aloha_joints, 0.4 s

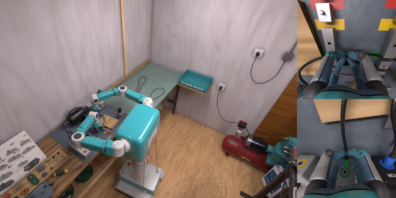R joints 89 33 -75 69 86 -84 18, 581 -118 902, 12 -1 -99, 80 59 9, 14, tips 0 -10 121, 10 0 122, 0 17 124, -18 0 123. L joints 88 34 -78 96 -88 80 -155, 437 43 882, -1 -9 -100, -59 81 -7, 6, tips 0 10 123, 10 0 123, 0 -10 123, -10 0 123. Torso joints 384. Base. Camera -404 854 2226, 28 -70 -65, -92 -40 4
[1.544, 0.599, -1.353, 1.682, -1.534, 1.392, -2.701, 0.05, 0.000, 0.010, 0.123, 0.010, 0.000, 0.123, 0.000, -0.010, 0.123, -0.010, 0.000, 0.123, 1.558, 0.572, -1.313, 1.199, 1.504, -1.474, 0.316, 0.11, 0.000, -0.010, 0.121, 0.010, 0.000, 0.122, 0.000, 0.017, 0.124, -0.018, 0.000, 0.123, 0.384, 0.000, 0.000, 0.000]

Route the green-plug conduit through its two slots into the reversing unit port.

[1.544, 0.599, -1.353, 1.682, -1.535, 1.392, -2.702, 0.04, 0.000, 0.009, 0.122, 0.010, 0.000, 0.123, 0.000, -0.010, 0.123, -0.009, 0.000, 0.123, 1.559, 0.568, -1.313, 1.194, 1.502, -1.472, 0.317, 0.00, 0.000, 0.010, 0.107, -0.018, 0.000, 0.099, 0.000, -0.020, 0.097, 0.018, 0.000, 0.097, 0.384, 0.000, 0.000, 0.000]
